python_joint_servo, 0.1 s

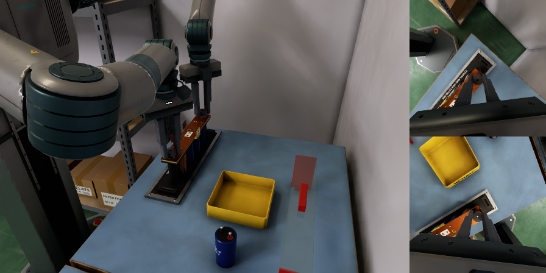R joints 77 25 -96 122 -106 87 144, 449 -51 121, 0 0 -100, -72 -70 0, 28. L joints 100 40 -126 125 79 -62 -143, 476 205 120, 0 0 -100, 74 67 0, 28. Torso joints 786. Base. Camera 699 -665 557, -21 83 -52, 97 22 -3
right.servo_j([1.347, 0.428, -1.671, 2.127, -1.848, 1.517, 2.520])
right.gripper.move(0.028)
left.servo_j([1.752, 0.698, -2.193, 2.178, 1.383, -1.080, -2.489])
left.gripper.move(0.028)
torso.move(0.786)
base.move(0.000, 0.000, 0.000)

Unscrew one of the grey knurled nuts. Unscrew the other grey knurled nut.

right.servo_j([1.393, 0.422, -1.725, 2.130, -1.831, 1.469, 1.948])
right.gripper.move(0.000)
left.servo_j([1.720, 0.715, -2.148, 2.177, 1.379, -1.116, -1.915])
left.gripper.move(0.000)
